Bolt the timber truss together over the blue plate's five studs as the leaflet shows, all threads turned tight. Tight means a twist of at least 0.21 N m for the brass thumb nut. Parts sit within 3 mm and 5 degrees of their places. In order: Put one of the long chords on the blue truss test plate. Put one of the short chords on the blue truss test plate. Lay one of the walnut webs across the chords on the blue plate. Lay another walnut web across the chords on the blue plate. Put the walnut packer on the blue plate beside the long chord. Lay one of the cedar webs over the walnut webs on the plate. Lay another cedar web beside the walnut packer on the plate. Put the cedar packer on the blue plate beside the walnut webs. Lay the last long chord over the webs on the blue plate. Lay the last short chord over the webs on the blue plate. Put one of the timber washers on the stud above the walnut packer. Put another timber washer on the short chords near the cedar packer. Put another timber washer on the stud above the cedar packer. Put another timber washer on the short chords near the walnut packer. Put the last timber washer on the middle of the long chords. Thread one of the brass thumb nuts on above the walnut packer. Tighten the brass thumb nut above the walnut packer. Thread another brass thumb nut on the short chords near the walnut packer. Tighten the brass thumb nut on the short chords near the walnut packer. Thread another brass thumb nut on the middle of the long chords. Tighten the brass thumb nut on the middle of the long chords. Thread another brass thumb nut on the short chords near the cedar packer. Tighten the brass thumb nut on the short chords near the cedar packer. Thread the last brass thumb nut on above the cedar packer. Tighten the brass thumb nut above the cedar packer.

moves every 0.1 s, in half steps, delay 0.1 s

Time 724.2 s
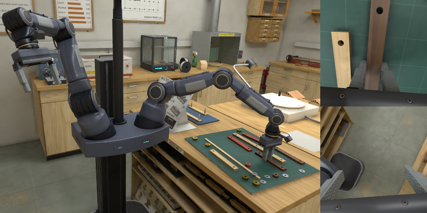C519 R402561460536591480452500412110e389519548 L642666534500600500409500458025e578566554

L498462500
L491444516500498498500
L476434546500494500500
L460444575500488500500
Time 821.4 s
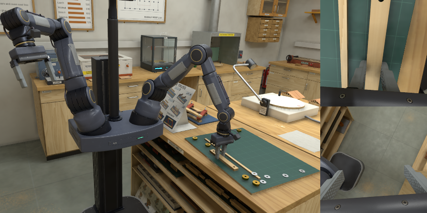C519 R394561472535591480452500413110e381519560 L582664534500600500410500457025e547538558

L503436555
L506448591
L509468616500498500500
L509484627
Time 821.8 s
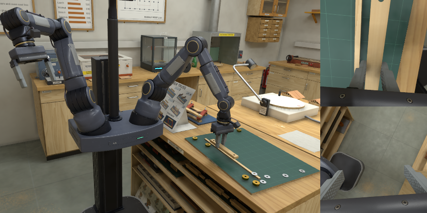C519 R394561472535591480452500413110e381519560 L583652548500600500410500457025e543529572

L510488631
L509488629500498500500
L507488625
L509488627502498500500
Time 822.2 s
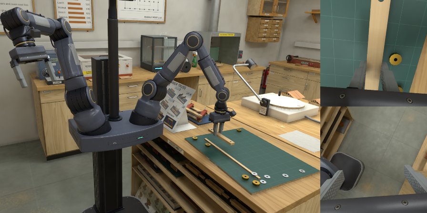C519 R394561472535591480452500413110e381519560 L585649576500600499410499456025e542526588

L509488627502498500500
L509488629
L509488627500498500500
L507488625
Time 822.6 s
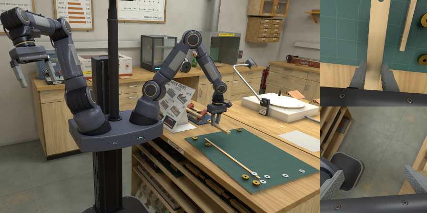C519 R394561472536591480452500413110e381519560 L587647603500600500411499455025e541526597

L503486626502498500500
L499486629502496498500
L495488626
L487486627500498500500
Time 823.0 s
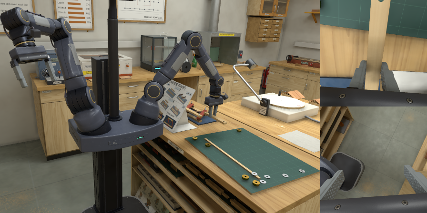C519 R394561472536591480452500413110e381519560 L587644631500600500412500453025e543528605

L482486626
L478486627500498500500
L476486625
L478486625502498500500
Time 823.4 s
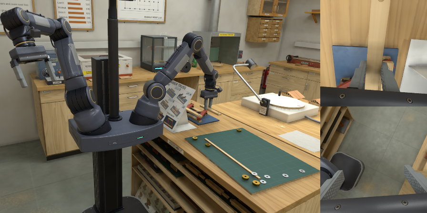C519 R394561472536591480452500413110e381519560 L583642658500600499413499451025e546533614

L478486627502498500500
L477486627502498500500
L476486625
L478490623500496500500
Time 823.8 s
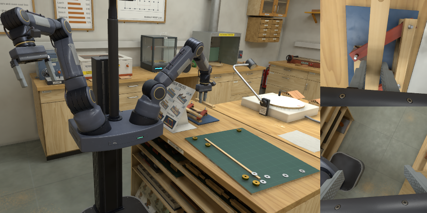C519 R394561472536591480452500413110e381519560 L578639686499600500413499450025e549542626

L478498617
L483512587502498498500
L488524553
L496524521
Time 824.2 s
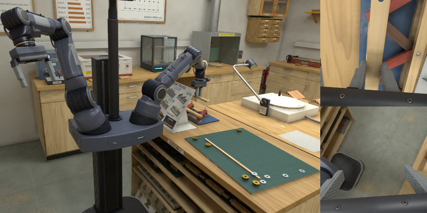C519 R394561473536591480452500413110e381519560 L574640708500600499414499449025e549554640

hold
hold
hold
hold
